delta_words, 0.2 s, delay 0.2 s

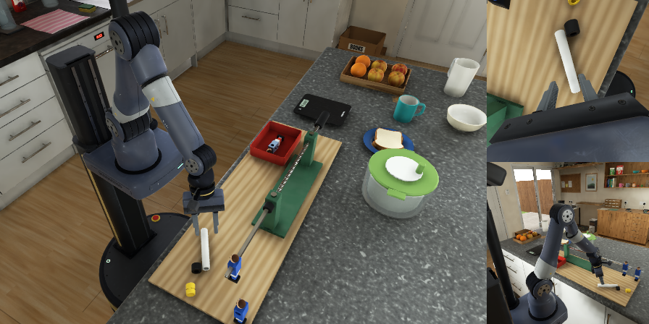R -102 838 600, 4 95 -30, -99 0 -12, 43. Base. Camera 899, 0 69 73, 100 -1 0

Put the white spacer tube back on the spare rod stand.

R left 4 down 9 near 4 tipaway 0 B500500500
